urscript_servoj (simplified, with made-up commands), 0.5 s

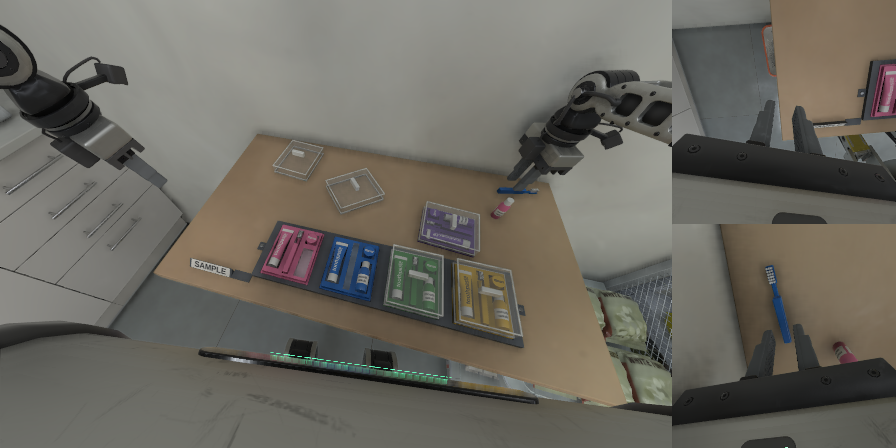R joints 86 45 -100 57 -85 77 95, 551 -386 32, 0 0 -100, -100 -10 0, 24. L joints 78 89 -74 119 91 -84 5, 367 378 137, 15 -7 -99, -42 -91 0, 24. Torso joints 391. Base. Head 7 56. Camera 110 8 431, 55 7 -83, 12 -99 0
right: servoj([1.4930, 0.7933, -1.7503, 0.9894, -1.4836, 1.3472, 1.6632])
right: rq_move(198)
left: servoj([1.3590, 1.5478, -1.2880, 2.0689, 1.5879, -1.4666, 0.0839])
left: rq_move(200)
set_torso([0.391])
set_base([0.000, 0.000, 0.0000])
set_head([0.1188, 0.9851])

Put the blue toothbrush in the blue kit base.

right: servoj([1.4524, 0.7788, -1.7519, 0.9658, -1.4866, 1.3078, 1.6554])
set_base([0.000, 0.000, -0.0003])
